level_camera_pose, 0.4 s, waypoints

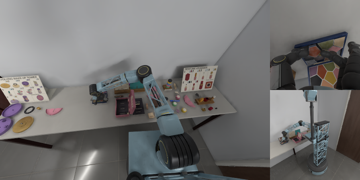R -388 885 574, -10 96 25, -98 -14 16, 33, tips 0 -30 158, 30 110 168, 0 27 160, -30 110 168. Base. Camera 1706, 0 78 63, 100 0 0
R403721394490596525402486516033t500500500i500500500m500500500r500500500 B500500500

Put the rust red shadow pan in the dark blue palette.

R403722394490596525402486516019t500502499m500495498
